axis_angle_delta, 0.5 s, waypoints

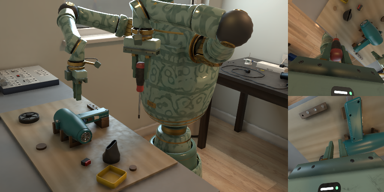R 448 -129 128, 2 0 -100, 9 100 0, 17. L 359 176 291, 0 0 -100, 50 -86 0, 29. Base. Camera 926 902 586, -58 -72 -37, -79 61 4

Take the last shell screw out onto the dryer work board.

right position: 11.1 7.0 -0.9; rotation: -0.01 0.13 -0.99 5.7
left position: 0.0 0.0 0.0; rotation: -0.87 0.50 -0.03 0.1; gripper: 0.1
